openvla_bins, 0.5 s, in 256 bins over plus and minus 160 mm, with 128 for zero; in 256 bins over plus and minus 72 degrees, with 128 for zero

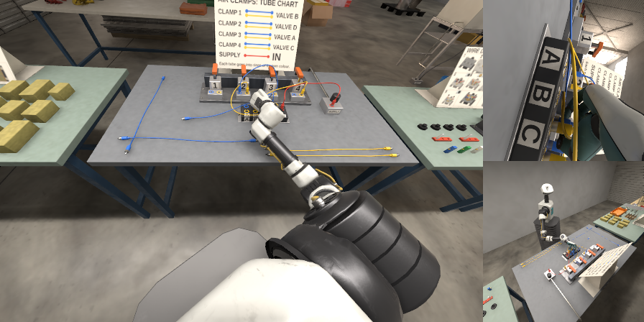R 108 -273 760, 46 -33 83, -79 -57 22, 0, tips 14 35 106, 18 57 108, 6 45 62, -10 44 56, -22 42 50. Base. Camera 504, 6 -58 -81

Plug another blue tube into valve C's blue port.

128 122 120 128 128 128 0 128 128 128 128 128 128 128 128 128 128 128 128 128 128 128 128 128 128
